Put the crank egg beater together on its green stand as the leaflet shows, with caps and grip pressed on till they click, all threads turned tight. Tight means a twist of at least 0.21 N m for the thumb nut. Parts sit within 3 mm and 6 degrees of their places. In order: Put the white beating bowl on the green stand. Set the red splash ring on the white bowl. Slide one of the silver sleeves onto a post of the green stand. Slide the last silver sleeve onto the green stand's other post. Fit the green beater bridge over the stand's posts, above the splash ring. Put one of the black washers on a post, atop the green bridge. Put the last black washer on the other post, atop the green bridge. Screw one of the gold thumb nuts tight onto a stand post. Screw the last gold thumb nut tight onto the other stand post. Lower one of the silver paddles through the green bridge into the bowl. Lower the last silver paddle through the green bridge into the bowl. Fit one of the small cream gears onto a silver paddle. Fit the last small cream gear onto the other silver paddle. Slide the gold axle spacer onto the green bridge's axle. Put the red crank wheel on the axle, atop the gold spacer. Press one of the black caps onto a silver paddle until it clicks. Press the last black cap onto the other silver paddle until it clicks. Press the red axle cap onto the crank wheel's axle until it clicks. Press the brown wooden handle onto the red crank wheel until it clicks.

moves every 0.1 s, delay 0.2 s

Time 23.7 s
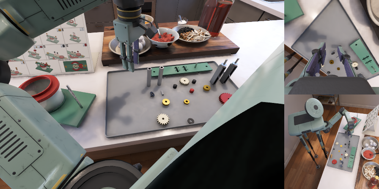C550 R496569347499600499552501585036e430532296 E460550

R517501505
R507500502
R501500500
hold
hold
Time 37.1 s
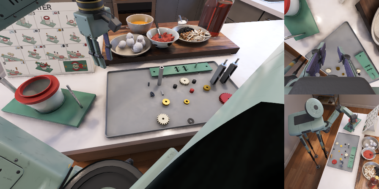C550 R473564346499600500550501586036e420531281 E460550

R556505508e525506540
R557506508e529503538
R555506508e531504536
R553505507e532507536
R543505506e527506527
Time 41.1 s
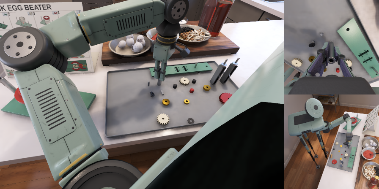C550 R520588353500600500550500586015e441540312 E460550

hold
R499490500
R500479500
R500464500
R499455499
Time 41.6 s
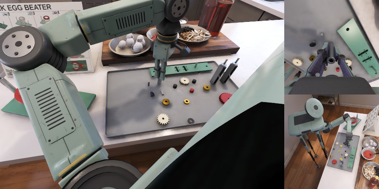C550 R520584353500600500550500586015e441539312 E460550

R494451497
R487456495
R472469489
R458485483500500500500
R450491480
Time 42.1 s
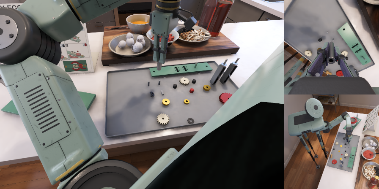C550 R514562350500600500550500586015e441531306 E460550

R449492479
R449492479
R450493479
R450493479e472508465
R449492479e476498455
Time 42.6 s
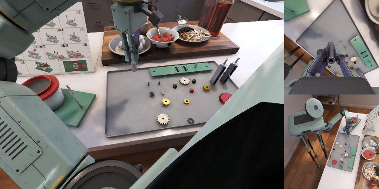C550 R488557339500600501550499586015e423535289 E460550

R449492479e478499454
R451492480e482500456
R449492480e486497452
R450492479e491493450
R450492479e495492450
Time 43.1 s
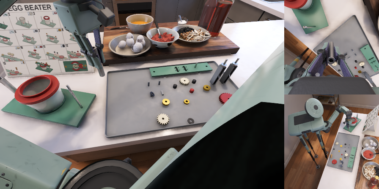C550 R462553328500600500550499586015e412535266 E460550

R454493481e498492456
R465495486e501494468
R476497490e501496479
R488499495e501498490
Re501498496
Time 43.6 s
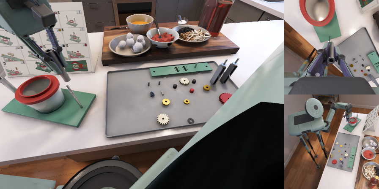C550 R441550319500600500550500586015e411532246 E460550

hold
hold
R504504498
R507507497499500501500
R506508497
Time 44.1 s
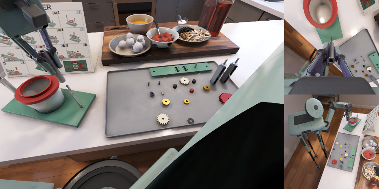C550 R441551318500600500550500586015e411532244 E460550

R503507499
R501508500
R500508500
R500509500
R500509500
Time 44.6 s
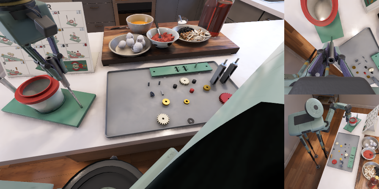C550 R442555317499600499550501586015e410533244 E460550

R500507501
hold
R499501500
hold
R499502499
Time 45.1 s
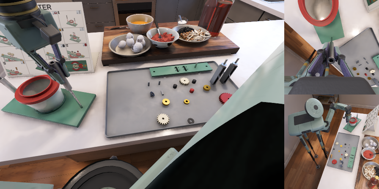C550 R442558318499600499550501586015e409535244 E460550

R500502499
R501503499500500500500
hold
R501503500
R501504501
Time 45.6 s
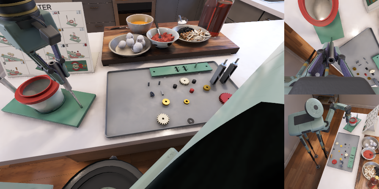C550 R442558317499600500550501586015e409535243 E460550

hold
R500505501
hold
R500506500
hold
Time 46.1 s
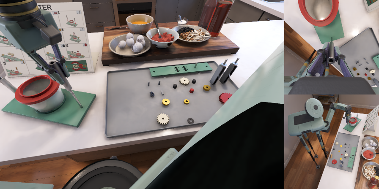C550 R442558318499600499550501586015e409535244 E460550

hold
R500503500
R500500500
hold
R500500501
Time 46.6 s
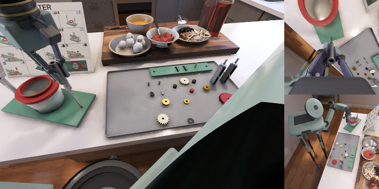C550 R442558318499600499550501586015e409535244 E460550

R500501500
R499501500
R499501499
R500502499
R501502499
hold
R501503500
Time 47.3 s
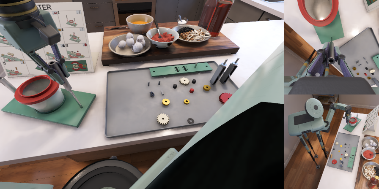C550 R442558317499600500550501586015e409535243 E460550

R501501501
R500500501
R499500501
hold
R500501500
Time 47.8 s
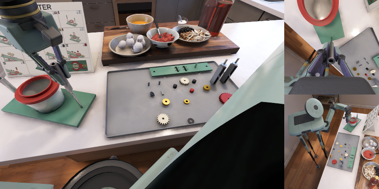C550 R442559317499600499550501586015e409535244 E460550

hold
R500501500
hold
hold
hold
R500507500
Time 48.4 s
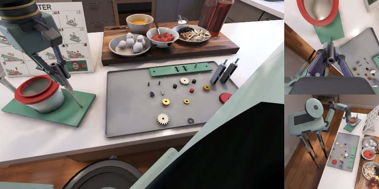C550 R442559317499600499550501586015e409536243 E460550

R500516500
R500526500
R500533500e494514494
R500536500e494515494
R500535500e494515495
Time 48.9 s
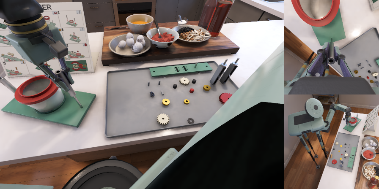C550 R442569317499600499550501586015e407541242 E460550

R500531500
R500525500
R501517500
R501511500
hold
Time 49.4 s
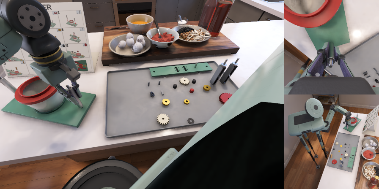C550 R442584317499600499550501586015e404547240 E460550

hold
R500501500500500500512
hold
hold
R500500500
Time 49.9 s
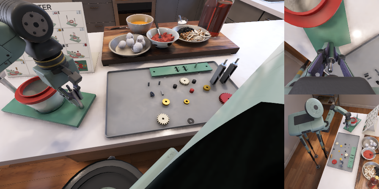C550 R442585317499600499550501586021e404548240 E460550

R500498500
R500490500
R500478500
R500463500
R501450500
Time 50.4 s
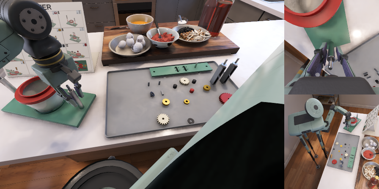C550 R442581317499600500550501586027e405546240 E460550

R502445501
R506447503500499500540
R522468512500496500540e515471517
R539491521499493500540e516472525
R549507526499491500540e515478533
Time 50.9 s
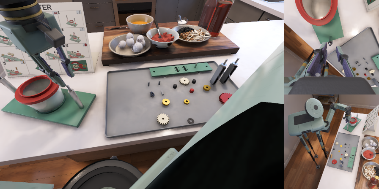C550 R446557320500600500548500588033e411533246 E460550

R550514527500490500500e510492542
R549516526501491500500e507504549
R549515527501491500500e509508553
R550515527501491500500e513510555
R550515527501491499500e518506551
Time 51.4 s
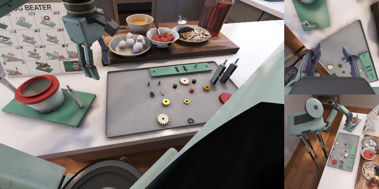C550 R472562334499600499533501594073e417529269 E460550

R549516527501491499500e521508550
R549515526501490499500e525508548
R549515526501491499500e527513549
R550515527501491499500e532510546
R549516527501491499500
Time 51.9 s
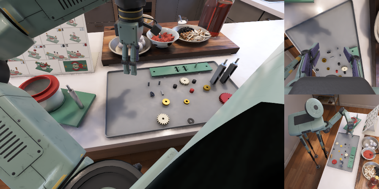C550 R497570348499600499517501599073e429533296 E460550

R549515527501490500500e538507537
R548515527501491500500e539513538
R550516527501491499500e541512534
R549516527501491499500
R549515526501491499500
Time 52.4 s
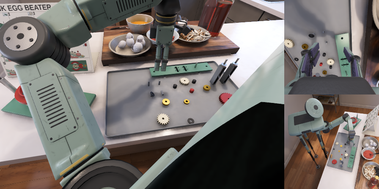C550 R523578362499600499500501600073e449537316 E460550

R548515526501491500500
R544514524501491500500
R534513519501493499500
R523511513502496499500
R511507507
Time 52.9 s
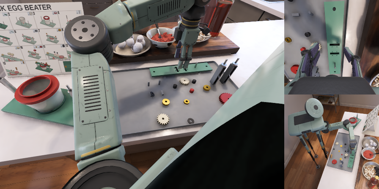C550 R546585374500600499485501599073e472540326 E460550

R503503503501499500500
R500501501
hold
R500501500
R499505500
R499511500
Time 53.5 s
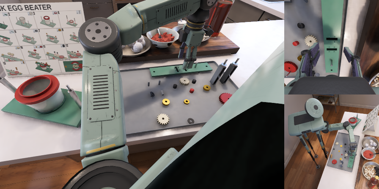C550 R549587376500600500483500599073e475541327 E460550

R500517501
R500520501
R500518500
R500513500
R500508500
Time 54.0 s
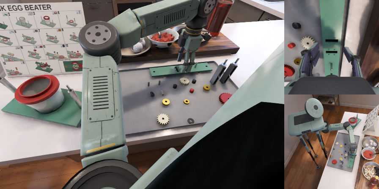C550 R549594377500600500483500599073e473545328 E460550

hold
R500501500
R500500500500501500460
R500500500500501500460
R500500500500500500460
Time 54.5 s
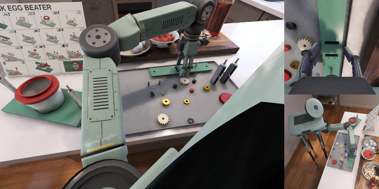C550 R549597377500600500483500599073e473546329 E460550

R500501499500500500460
R500501500500500500460
R500501500500500500490
R500501500500500500490
R500501500500500500490
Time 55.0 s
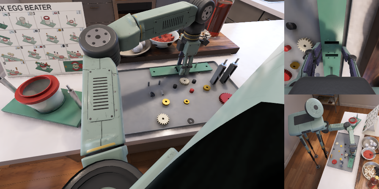C550 R549597377500600500483500599060e473546329 E460550

hold
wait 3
R498491499500499500500
R493481498500496500500
R476475492500486500500
R458475485500476500500
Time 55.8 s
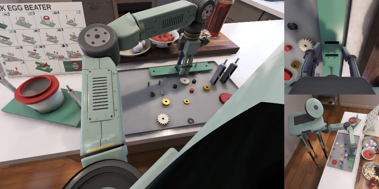C550 R547594376500600500481500598060e472544328 E460550

R446479480500470499500e449492480
R441480478499467500500e446497476
R441483479499467500500
R439482478499466501500
R439482477499466500500e454495465
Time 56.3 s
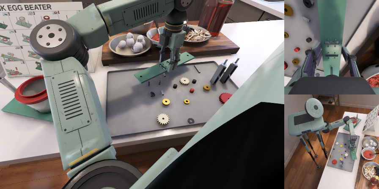C550 R521583366500600501434500575060e448538316 E460550

R439481478499466500500e456501464
R439483479499466500500e460498460
R440482479499466501500
R440482478499466501500
R439482478500466500500
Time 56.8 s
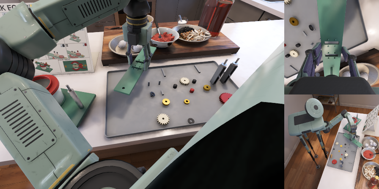C550 R490575355500600500403500523060e426535294 E460550

R439482478500466500500
R440482478499467500500
R441482479499467501500
R440483478500466501500
R441484478500466501500
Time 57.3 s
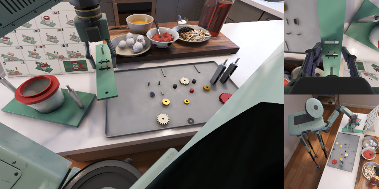C550 R458566343500600500407500462060e415530267 E460550

R440486478500466500500
R439490478499466500500e497498463
R440494478500467500500
R442496480500468501500
R447496481500470501500e495509481
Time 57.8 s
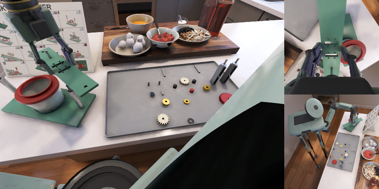C550 R427561331501600500446501416060e413528246 E460550

R458496485499476501500e493512489
R473498490500485500500
R487499496
R497499499500498501500
hold
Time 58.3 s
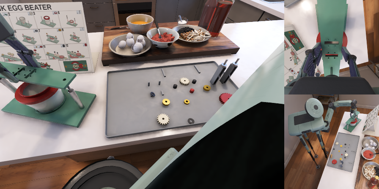C550 R408560324500600500480500402060e412531239 E460550

hold
R499503500
R498508501499500499500
R499509501
R500507500
